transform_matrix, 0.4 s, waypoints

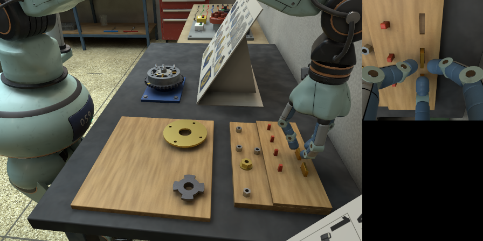R 632 -204 915, -1 0 -100, 86 -51 -1, 16, tips 0 -16 147, 14 7 146, -14 8 147. Base. Camera 443 -610 1246, -11 82 -57, 99 11 -3
matrix: 0.511 0.859 -0.013 0.632 0.859 -0.511 0.005 -0.204 -0.002 -0.013 -1.000 0.915; gripper: 0.016; thumb: 0.000 -0.016 0.147; index: 0.014 0.007 0.146; middle: -0.014 0.008 0.147
base: 0.000 0.000 0.000

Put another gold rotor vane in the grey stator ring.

matrix: 0.519 0.855 -0.013 0.631 0.855 -0.519 0.005 -0.205 -0.002 -0.014 -1.000 0.901; gripper: 0.007; thumb: 0.000 -0.010 0.146; index: 0.010 0.005 0.146; middle: -0.010 0.006 0.147
